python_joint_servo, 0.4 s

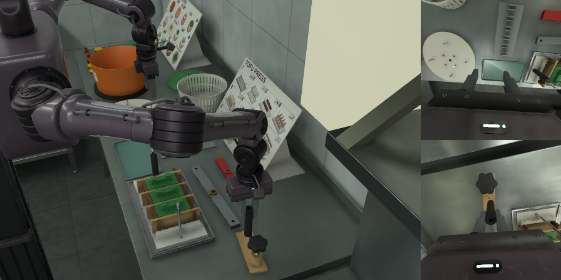R joints 100 45 -125 89 -62 7 49, 513 -288 143, 0 -1 -100, -100 9 0, 21. L joints 118 68 -126 117 -76 4 -44, 410 318 231, 0 0 -100, -1 -100 0, 56. Torso joints 881. Base. Camera 123 -1076 1008, 28 77 -58, 94 -35 -2
right.servo_j([1.742, 0.788, -2.183, 1.552, -1.081, 0.119, 0.852])
right.gripper.move(0.021)
left.servo_j([2.061, 1.185, -2.205, 2.037, -1.328, 0.077, -0.772])
left.gripper.move(0.056)
torso.move(0.881)
base.move(0.000, 0.000, 0.000)

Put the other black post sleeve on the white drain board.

right.servo_j([1.874, 0.912, -2.130, 1.889, -1.210, 0.074, 1.008])
right.gripper.move(0.010)
left.servo_j([2.059, 1.184, -2.206, 2.036, -1.326, 0.075, -0.772])
torso.move(0.882)
